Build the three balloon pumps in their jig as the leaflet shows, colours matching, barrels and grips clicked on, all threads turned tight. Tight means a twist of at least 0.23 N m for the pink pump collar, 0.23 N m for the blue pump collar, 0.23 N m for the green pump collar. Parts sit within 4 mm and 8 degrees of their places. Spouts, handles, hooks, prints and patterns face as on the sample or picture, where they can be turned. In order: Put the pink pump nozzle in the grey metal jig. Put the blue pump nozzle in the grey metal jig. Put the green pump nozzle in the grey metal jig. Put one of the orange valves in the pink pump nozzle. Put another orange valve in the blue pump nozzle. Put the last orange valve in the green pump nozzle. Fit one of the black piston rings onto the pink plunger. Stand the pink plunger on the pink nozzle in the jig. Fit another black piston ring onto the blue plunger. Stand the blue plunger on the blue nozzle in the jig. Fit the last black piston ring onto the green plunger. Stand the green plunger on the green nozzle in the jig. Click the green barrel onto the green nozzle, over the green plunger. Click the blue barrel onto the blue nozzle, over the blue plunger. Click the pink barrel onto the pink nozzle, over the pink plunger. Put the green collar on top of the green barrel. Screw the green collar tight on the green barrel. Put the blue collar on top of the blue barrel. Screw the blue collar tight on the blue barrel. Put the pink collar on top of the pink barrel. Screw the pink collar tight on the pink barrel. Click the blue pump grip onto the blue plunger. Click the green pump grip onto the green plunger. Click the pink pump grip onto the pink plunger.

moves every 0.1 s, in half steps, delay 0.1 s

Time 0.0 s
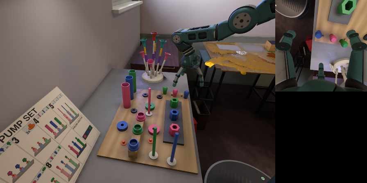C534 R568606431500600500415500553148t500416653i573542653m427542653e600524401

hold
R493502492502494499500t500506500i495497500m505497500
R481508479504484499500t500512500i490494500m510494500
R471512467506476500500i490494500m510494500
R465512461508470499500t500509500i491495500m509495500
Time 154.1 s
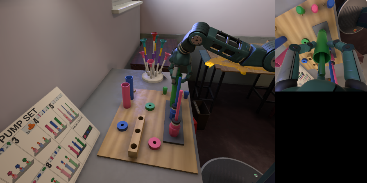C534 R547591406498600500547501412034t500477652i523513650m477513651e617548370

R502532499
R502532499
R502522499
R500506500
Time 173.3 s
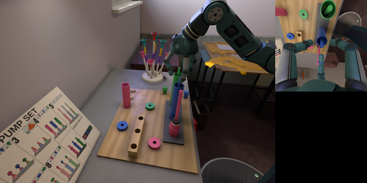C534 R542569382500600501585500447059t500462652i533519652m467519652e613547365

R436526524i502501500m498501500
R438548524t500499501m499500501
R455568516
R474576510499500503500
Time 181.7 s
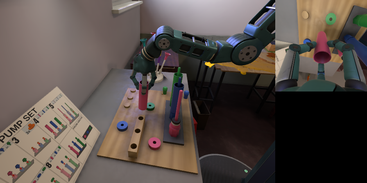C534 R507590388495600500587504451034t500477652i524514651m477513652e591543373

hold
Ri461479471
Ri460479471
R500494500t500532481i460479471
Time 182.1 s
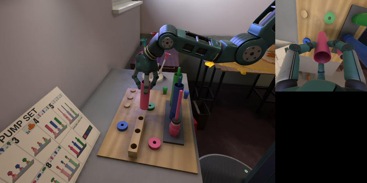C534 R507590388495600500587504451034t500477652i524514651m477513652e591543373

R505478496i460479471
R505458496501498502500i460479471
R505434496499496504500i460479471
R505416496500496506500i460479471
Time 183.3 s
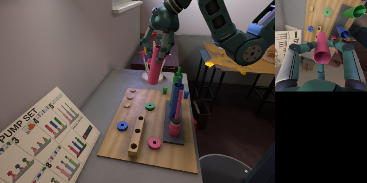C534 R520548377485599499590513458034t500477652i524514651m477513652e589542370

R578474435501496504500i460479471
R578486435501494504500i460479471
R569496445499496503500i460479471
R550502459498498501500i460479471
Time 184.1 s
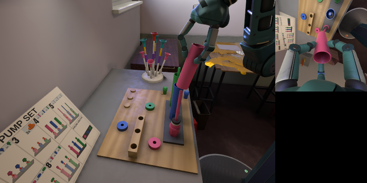C534 R544543359479598498591518462034t500477652i524514651m477513652e602548361

Ri460480471
Ri460480471
Ri460480471
Ri460480470
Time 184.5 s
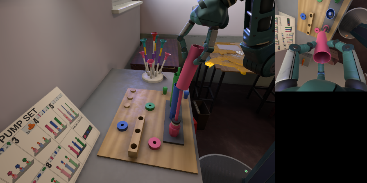C534 R544543359480598497591518462034t500477652i524514651m477513652e602548361

R498504501i460480470
R496518499501500497500i460480470
R491538499501500491500i460480471
R485564498500500487500i460480471
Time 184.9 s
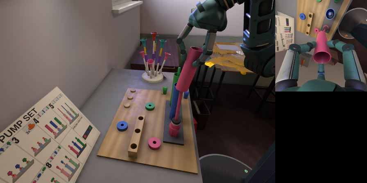C534 R543547359483599498591515462034t500477652i524514651m477513652e604548361

R479584498501500483500i460480471
R479596498500500481500i460480471
R481598500501500483500i460480471
R488586502501500489500i460480471
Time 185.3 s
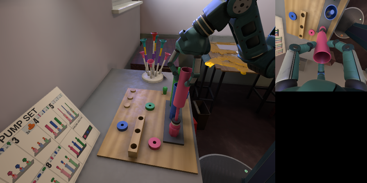C534 R539565358495600499592504462034t500477652i524514651m477513652e607550363

R496568499500500494500i460480471
R500546500t499532481i460480470
R500528500t499532481i460480470
R500514500i460480471
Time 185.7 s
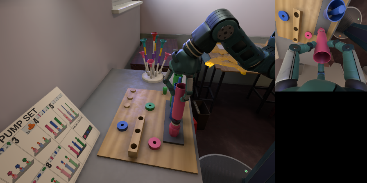C534 R538578358500600499593500462034t500477652i524514651m477513652e611551364

R500506500i460480471
Ri460480471
Ri460480471
Ri460480471
Ri460480471
R500500500t499532482i460480471
R500506500t499532482i460480471
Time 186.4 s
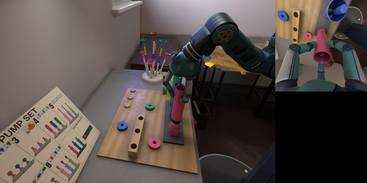C534 R538579358499600499593500462034t500477652i524514651m477513652e613551364

R500512500t499532482i460480471
R499514498i460480471
R499516498t499532482i460481471
R500518500t499532482i460481471
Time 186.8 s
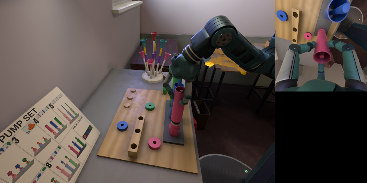C534 R538582358499600499593500462034t500477652i524514651m477513652e614552364

R500520500t499532482i460481471
R500520500t499532482i460481471
R500520500t499532482i460481471
R498516501t499532482i460481471m541476467
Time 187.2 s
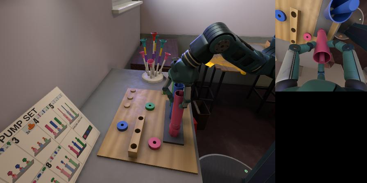C534 R538586358499600499593500462034t500477652i524514651m477513652e615552364

R498510501t499532482i460481471
Rt499532482i460481471
Rt499532482i460481471
R500500500t499532482i460481471
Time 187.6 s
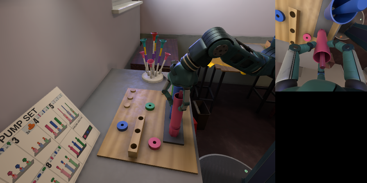C534 R538588358499600499593500462034t500477652i524514651m477513652e615552365

Rt499532482i460481471
R500502500t499532482i460481471
R500510500t499532482i460481471
R500518500t499532482i460481471
R502524499t499532482i460481471m541476468
R502528499t499532482i460481472
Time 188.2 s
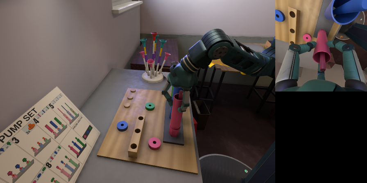C534 R538590358499600499593501462034t500477652i524514651m477513652e616552365

R504530501t499532482i460481472m540476469
R504534501t500533480
R504534501
R504532501
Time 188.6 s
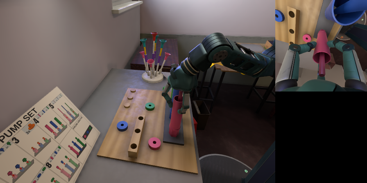C534 R538592358498600499593502462034t500477651i524514651m477513651e617552365

hold
R503528501
R502514499
R500504500
R500504500
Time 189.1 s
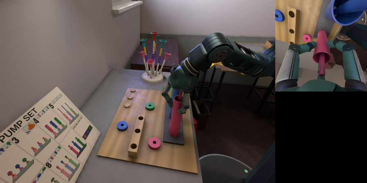C534 R538591358498600499593501462034t500477651i524514651m477513652e617552365

hold
hold
R503502501t500523489i473484485m529483483
R500500500t500506498i493496498m508496498
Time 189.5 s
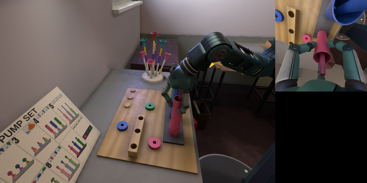C534 R538591358499600499593501462034t500477651i524514651m477513652e617552365

R500486500t500499500i501500500m500500501
R500468500t500499500m499500500
R500446500500508500500t500499499i501500499m499501499
R500428500500518500500t500499499i501501499m499501499
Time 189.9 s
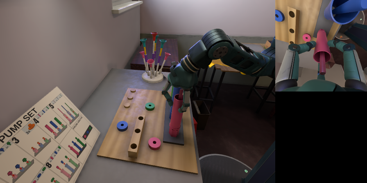C534 R538588358499600499593500462039t500475652i526515652m476514653e616552365

R500420500500526500500t500492500i506503500m495503499
R498420501500532500500t500485501i513507501m489506500
R497430511499534498500t500484501i512507501m488507500
R495444525499532498500i508504501
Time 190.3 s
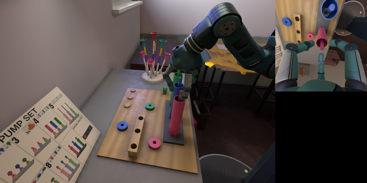C534 R538572358498600499584501446051t500467652i531518652m471517652e608550362

R490464547501532497500i502501500m496502500
R486480567501534497500
R483494579500536500500
R483502579500536500500
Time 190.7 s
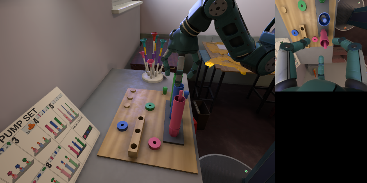C534 R536563367499600499568500427070t500457653i538522652m463522652e599547363

R482508577502534499500
R482514577502536499500
R483524572502536499500
R485534566502534499500
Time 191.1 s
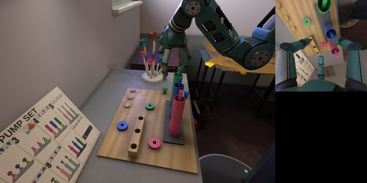C534 R531565385500600499546500411070t500457653i538522652m463522652e594544369

R488548554503534501500
R492556540501532502500
R496548522500524500500
R499532509502516499500
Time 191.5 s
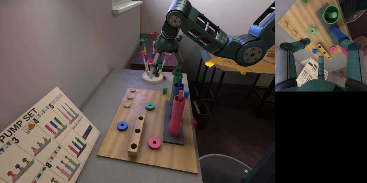C534 R528574396500600500522500402070t500457653i538522652m463522652e592544373

R500514500503508501500
hold
R500500500
hold
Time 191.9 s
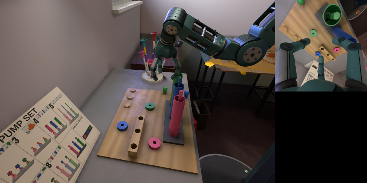C534 R528579398499600501514501401070t500457653i538522652m463522652e593544373

R500500500 B501500500
B509500500
B523500500
B535500501
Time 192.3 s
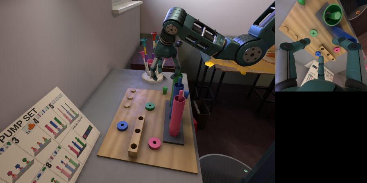C534 R527578398499600501514501401070t500457653i538522652m463522652e589544375

B536500501
B525500501
hold
hold
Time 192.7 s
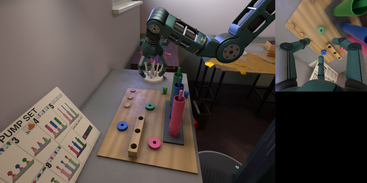C534 R514580406500600500514500401070t500457653i538522652m463522652e580544381

hold
hold
hold
hold
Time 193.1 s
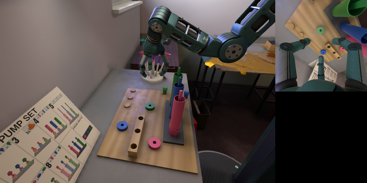C534 R517578404499600501514501401070t500457653i538522652m463522652e580544381

hold
hold
hold
hold
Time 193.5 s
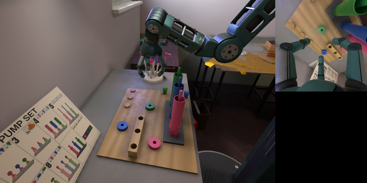C534 R515579406500600500514500401070t500457653i538522652m463522652e580544381

R502514499
R499534503
R501556502
R502572499
